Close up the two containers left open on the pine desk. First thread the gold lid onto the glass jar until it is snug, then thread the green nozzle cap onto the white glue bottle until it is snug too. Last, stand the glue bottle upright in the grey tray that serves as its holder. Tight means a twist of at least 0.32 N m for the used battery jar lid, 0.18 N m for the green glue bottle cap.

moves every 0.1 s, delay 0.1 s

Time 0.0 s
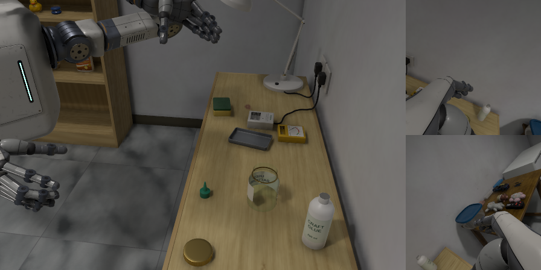C533 R436593369592533520523495403096t515488623i521606624m504606625r487607622l472604602e344633388 L492553428534556424408501460096t515512623i521394624m504394625r487393622l472396602e471566506

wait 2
L499502497498501502500
L497505494495502505500
L496508490492503509500
L493510486489505513500
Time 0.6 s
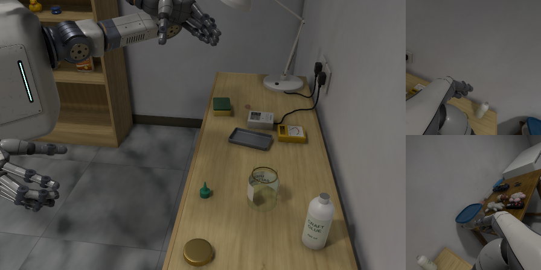C533 R436593369592533520523495403096t515488623i521606624m504606625r487607622l472604602e344633388 L491554427531554422408497461096t515512623i521394624m504394625r487393622l472396602e471567506

L491511483486505518500
L487512481483505522500
L484512479480505527500
L481510478477505532500
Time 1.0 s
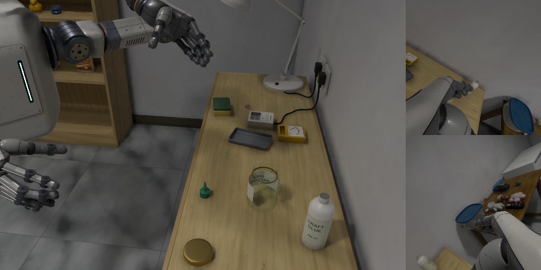C533 R436593369592533520523495403096t515488623i521606624m504606625r487607622l472604602e344633388 L485559417509539408412460475096t515512623i521394624m504394625r487393622l472396602e471572507

L479507479475504538500
L478503480474503544500
L479498482474501550500e494517505
L481492485473500556500e492518505
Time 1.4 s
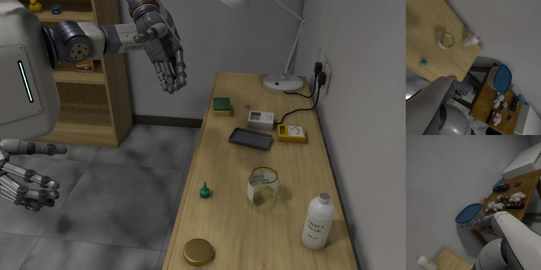C533 R436593369592533520523495403096t515488623i521606624m504606625r487607622l472604602e344633388 L475559408492501400452412503096t515512623i521394624m504394625r487393622l472396602e469579508

L486487489473499562500e491521505
L494483493474499566500e490522505
L503480498475499570500e489522504
L513479503475499574500e488522504
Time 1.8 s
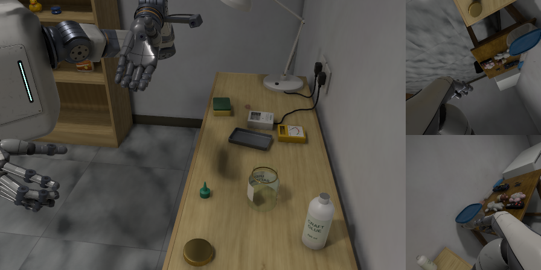C533 R436592369592533520523495403096t515488623i521606624m504606625r487607622l472604602e344633388 L472551404515461409542419541096t515512623i521394624m504394625r487393622l472396602e464588510

L523483507476500575500e487522503
L534487511475501577500e486522503
L541495515475502576500
L548505518474502576500
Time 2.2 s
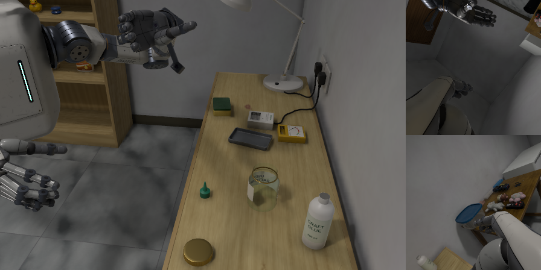C533 R436592369592533520523495403096t515488623i521606624m504606625r487607622l472604602e344633388 L482545407553469421584505554096t515512623i521394624m504394625r487393622l472396602e460595511

L551515520473502573500
L551526522471501570500
L550536524471500567500
L544543523471498562500e484515501
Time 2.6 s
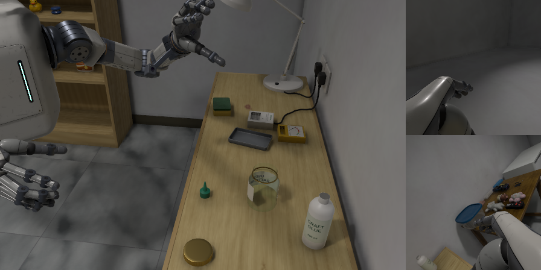C533 R436593369592533520523495403096t515488623i521606624m504606625r487607622l472604602e344633388 L505553416564508424522593528096t515512623i521394624m504394625r487393622l472396602e454603512

L539550523472496559500e485512502
L531554522473494553500e485512501
L523555519476493547500e487510500
L517554517478492543500e488508500
